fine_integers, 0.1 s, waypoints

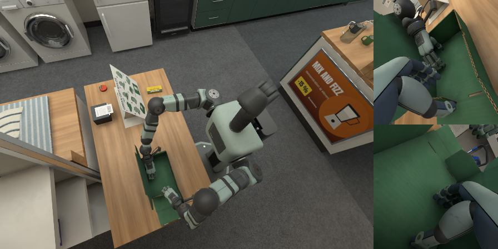R 489 -27 14, 5 1 -100, 7 100 1, 70, tips 13 -4 104, 18 79 106, 4 79 105, -11 81 102. L 424 150 109, 2 -8 -100, -40 91 -8, 43, tips 13 -11 105, 18 -67 105, 3 -67 105, -11 -68 102. Base. Camera 452 197 1197, -23 -35 -91, -93 36 9
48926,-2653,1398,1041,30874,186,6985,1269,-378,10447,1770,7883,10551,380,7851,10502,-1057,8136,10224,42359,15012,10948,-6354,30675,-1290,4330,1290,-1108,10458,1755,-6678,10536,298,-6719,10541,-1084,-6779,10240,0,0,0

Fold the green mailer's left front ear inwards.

48842,-2942,-169,1086,30943,-168,6614,1268,155,10492,1764,7836,10617,366,7979,10541,-1052,8073,10226,40498,15744,10948,-7713,30823,-1147,4292,1303,-1108,10457,1752,-6693,10536,301,-6726,10537,-1081,-6798,10242,-1,-4,-4
